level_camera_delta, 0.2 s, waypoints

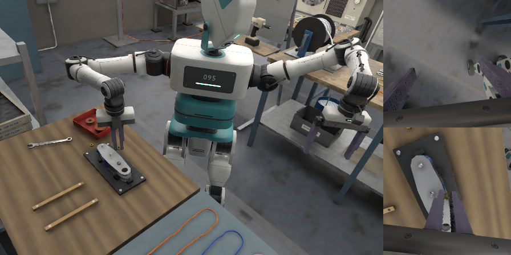R -213 752 822, 1 100 1, 96 -1 29, 12. L 518 604 703, 0 100 0, -99 0 11, 128. Base. Camera 845, 6 61 79, 100 -9 0

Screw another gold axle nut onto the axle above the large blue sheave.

R480503475499486501488 L500500500 B500500500
